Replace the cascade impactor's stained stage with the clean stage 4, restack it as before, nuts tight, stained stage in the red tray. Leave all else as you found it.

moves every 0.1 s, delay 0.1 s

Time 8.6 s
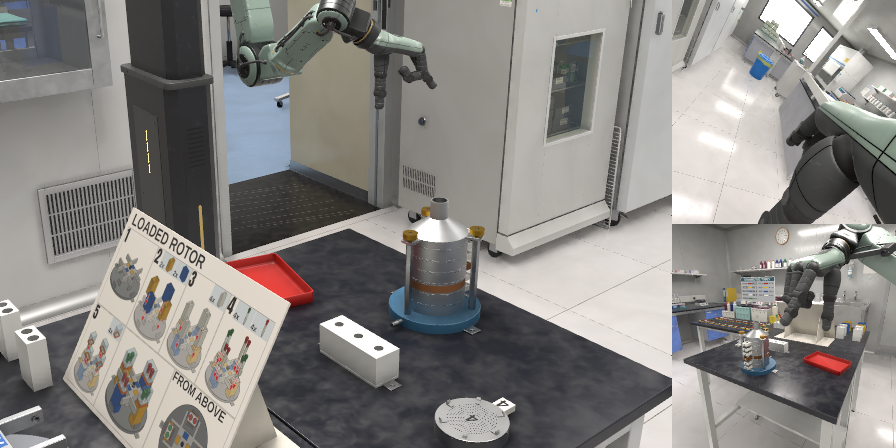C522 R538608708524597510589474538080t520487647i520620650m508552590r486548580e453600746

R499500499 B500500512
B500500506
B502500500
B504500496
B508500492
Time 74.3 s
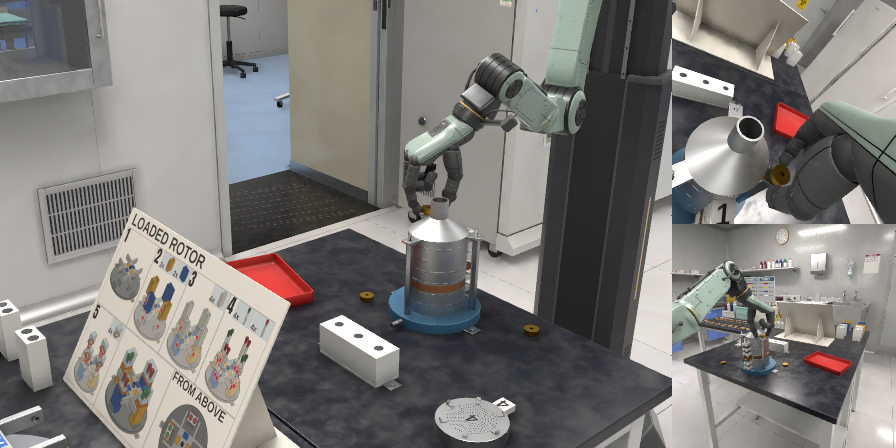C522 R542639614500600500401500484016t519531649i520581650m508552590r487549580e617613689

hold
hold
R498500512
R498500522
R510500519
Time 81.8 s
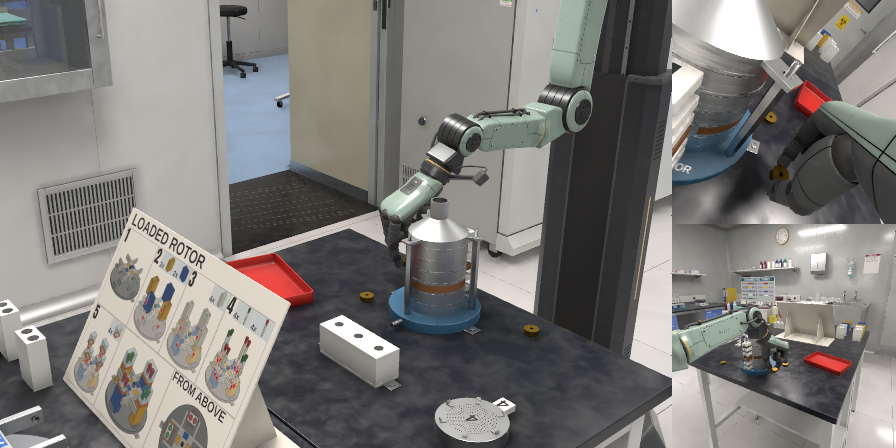C522 R534675630501600500409500458008t521538648i521576650m508554576r487551568e624616704

R501512500
R501508500
hold
hold
hold
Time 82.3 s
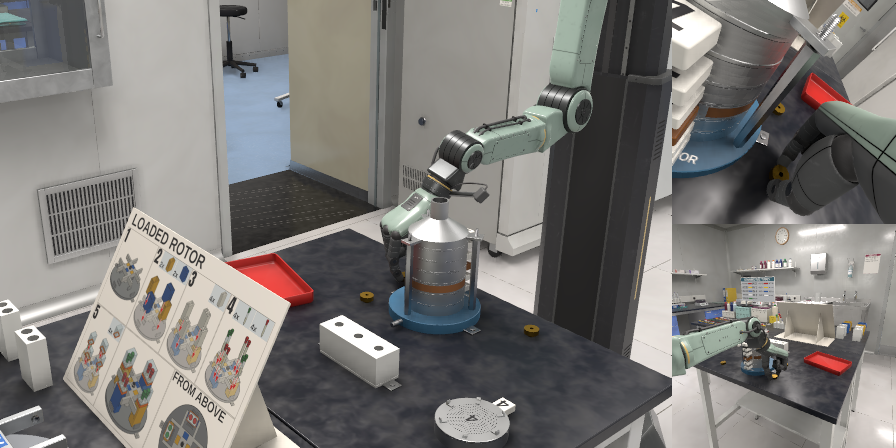C522 R534681630500600500409500459008t521538648i521576650m508554576r487551568e624616703

hold
hold
R499500500
hold
R499500501
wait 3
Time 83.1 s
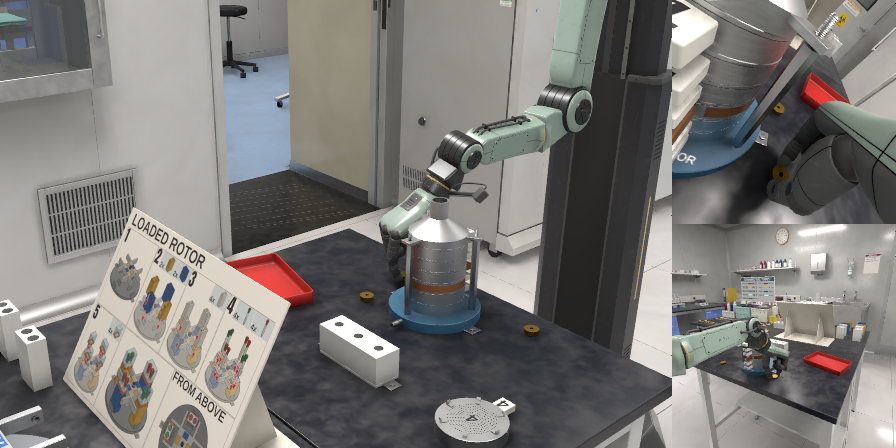C522 R534681630500600500409500459008t521538648i521576650m508554576r487551568e624616703

Rt501510497i501490497
Rt500501500i500499500
Rt500499500i500501500
hold
Rt500499500i500501500
hold
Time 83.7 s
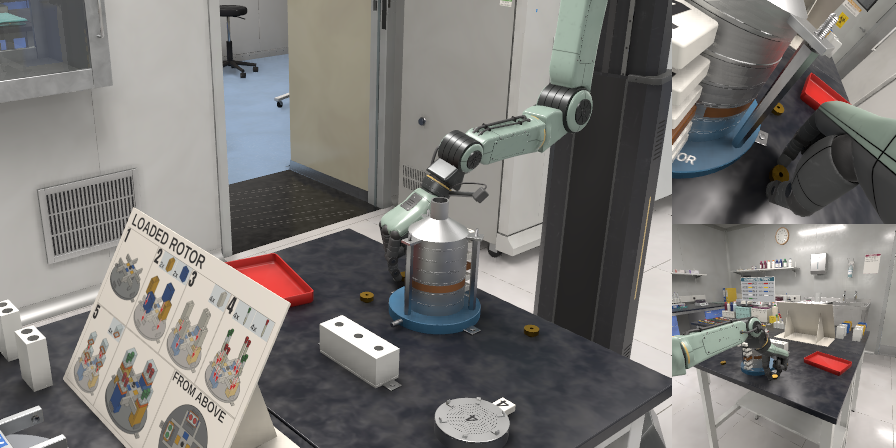C522 R534681630500600500409500459011t521536649i521578650m508554576r487551568e624616703

Rt500495500i499504500m500500501r500500501
Rt500491499i499507499m500499506r500498505
Rt499492500m500499507r500499506
Ri499504500m500500507r500499507
Rm500500507r500499506
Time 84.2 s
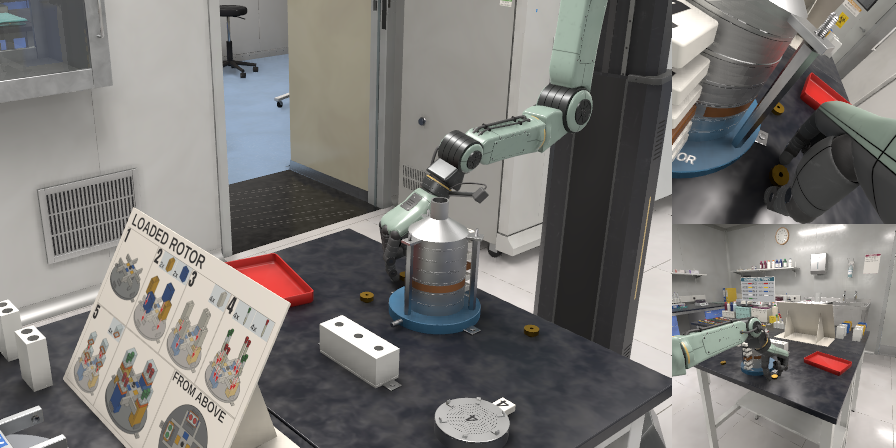C522 R534681630500600500409500459022t520528648i520584650m508553581r487550572e624616703

Rm500500503r500499505
R500493500m500500503r500499503
R500483500m500500502
R500470500500501500500
R500457500500504500500m500500502
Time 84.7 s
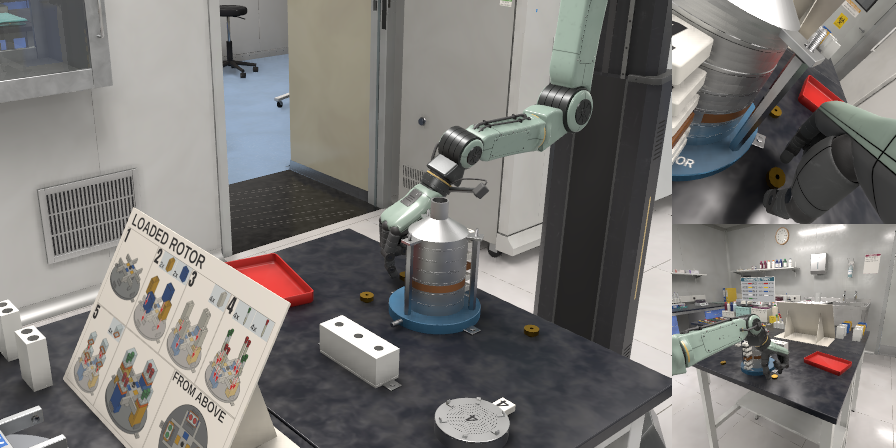C522 R534677630500600500409500459024t520526649i520586650m508553588r487548579e624616704

R500448499500506500500
R501444498501506499500
R507444494501506499500
R515447487500507499500
R525453481500507499500
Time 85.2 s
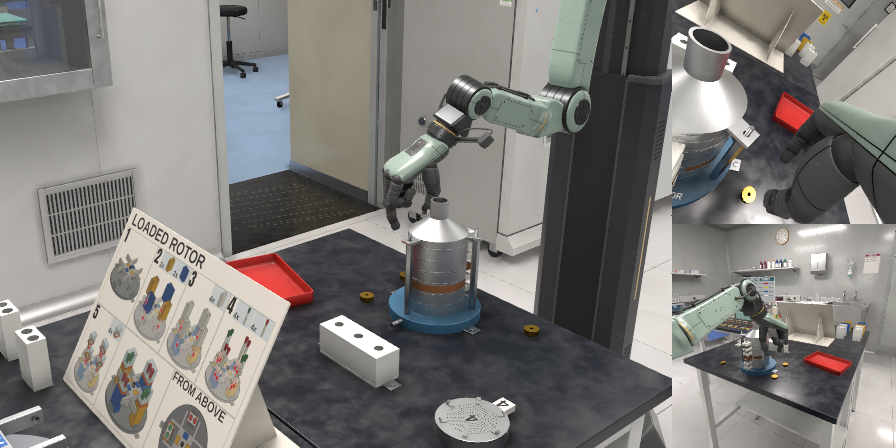C522 R535650629499600499405499468024t520526649i520586650m508553589r487548579e622615701

R533458475501507500500
R536463472501506499500
R533468474501506499500
R527474479501505499500
R521480484500503499500
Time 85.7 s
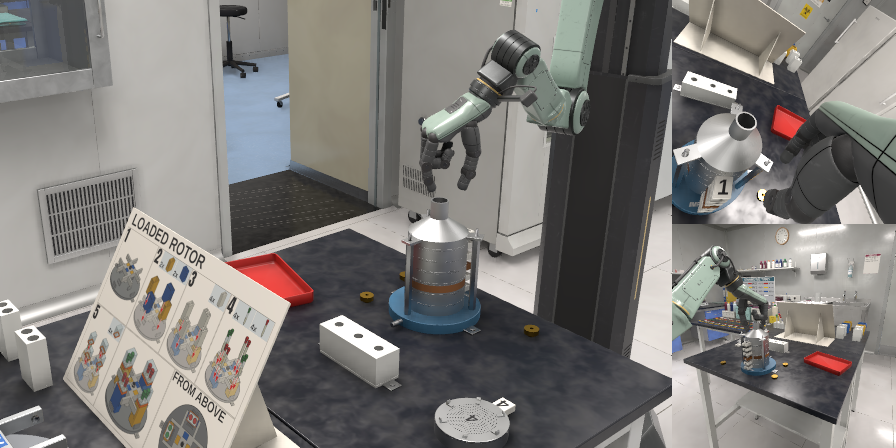C522 R552628617499600500402499480024t520526649i520586650m508553589r487548579e620614691

R513488489500502499500
R505495495
hold
R500500500
hold
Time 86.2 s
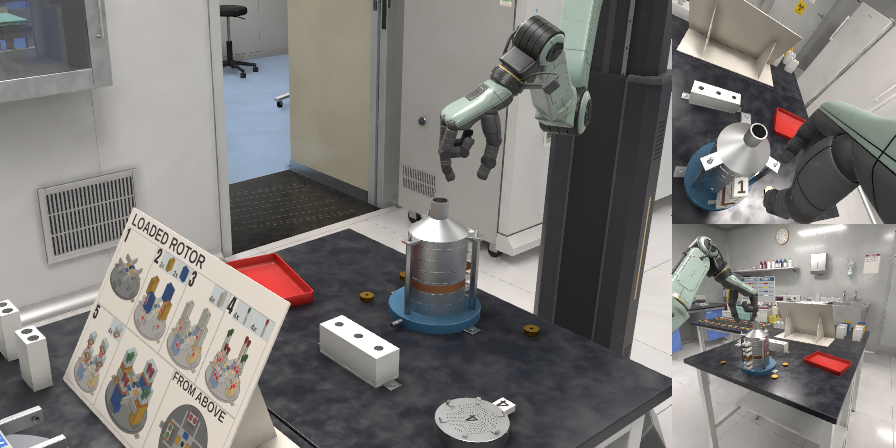C522 R558622612499600500401499484024t520526649i520586650m508553589r487548579e619612686

B504500499
B515500499
B528500500
B537500500
B538500499
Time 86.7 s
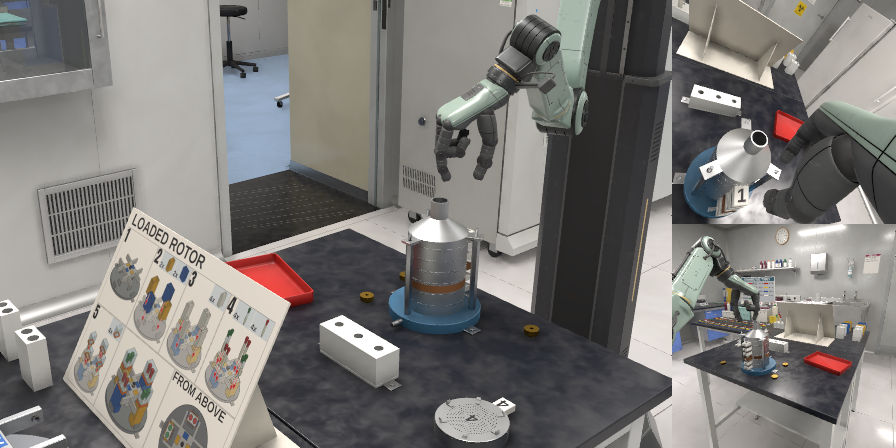C522 R554621609499600499401499484024t520526649i520586650m508553589r487548579e615612681

B531500499
B518500500
hold
hold
hold
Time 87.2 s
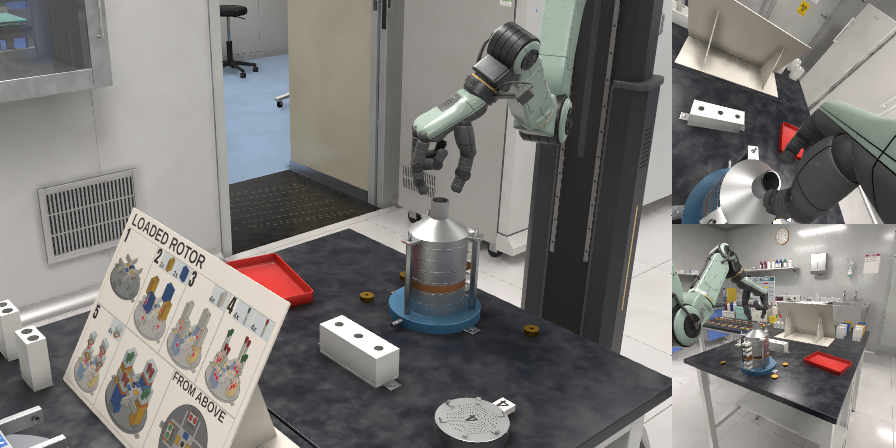C522 R544622597500600500401500484024t520526649i520586650m508553589r487548579e606612670

hold
hold
hold
hold
hold
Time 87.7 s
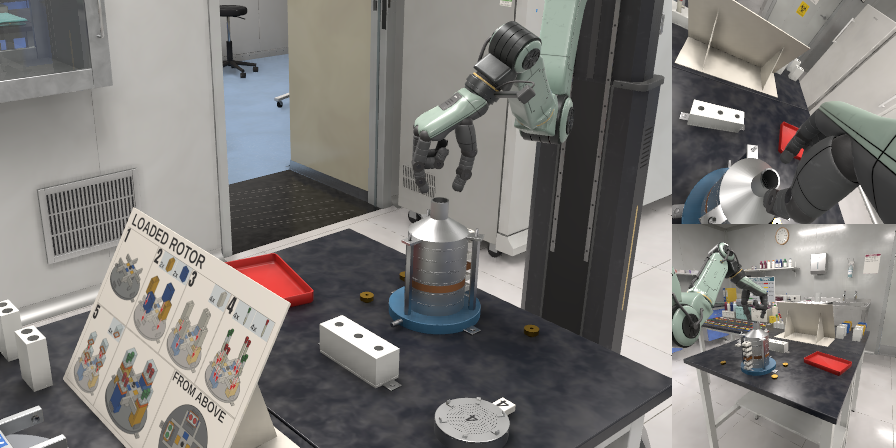C522 R545622597500600500401500484024t520526649i520586650m508553589r487548579e606612671

hold
hold
Rt500499500i500502500m500500501
Rt499490502i501512502m499499514r500499507
Rt499476502i503524502m497516541r499500530
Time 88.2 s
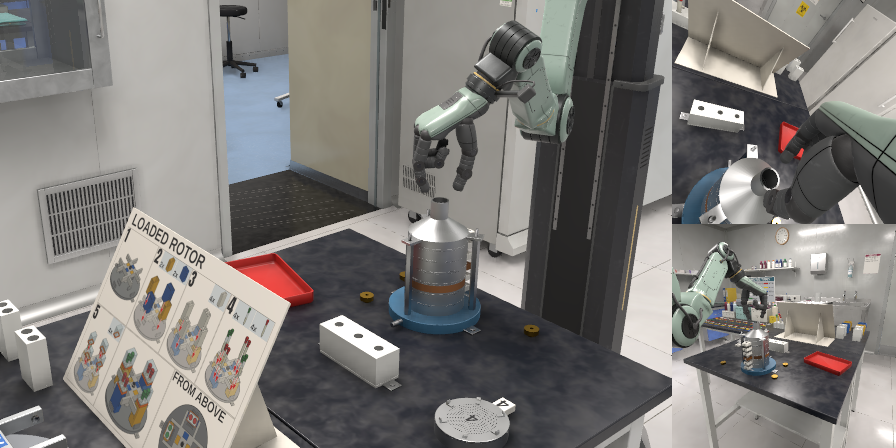C522 R545622598500600500401500484025t520526649i520587650m508553590r487548579e607612671

Rt500468499i505530499m496552554r497532559
Rt501473496i506523497m498562540r497573555
Rt501484497i505514497m500550516r498573529
Rm501526502
Rm500512500r500515498
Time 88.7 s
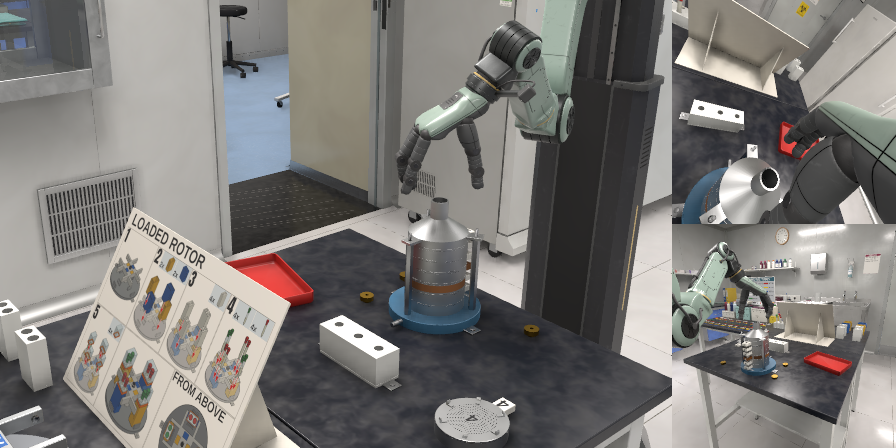C522 R545622598500600500401500484110t520489648i526623650m505613650r483611648e607612671

hold
R501507498m500502500
R501520496
R501531496
R501536498500499500500
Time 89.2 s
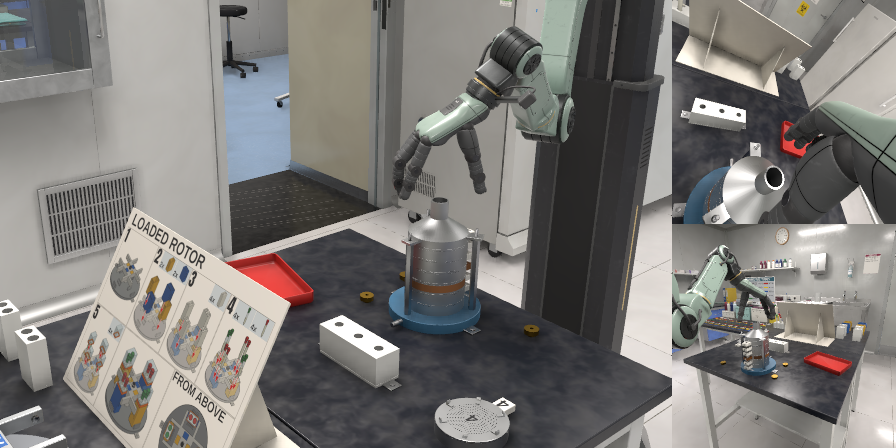C522 R545626597500600500401500484115t520487647i528625649m505625650r483626646e607613672

R501533500
R500524500
R500516500
R500512500
R500507500
